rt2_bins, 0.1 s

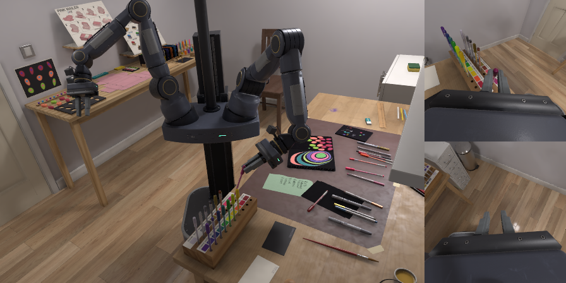R 313 -480 347, 60 2 -80, 3 -100 0, 24. L 495 161 177, 30 -85 -43, -94 -33 1, 10. Base. Camera 1367 161 820, -85 -11 -51, -7 99 -10

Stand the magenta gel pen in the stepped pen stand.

0 128 128 128 128 128 128 199 128 128 128 128 128 128 255 128 128 128
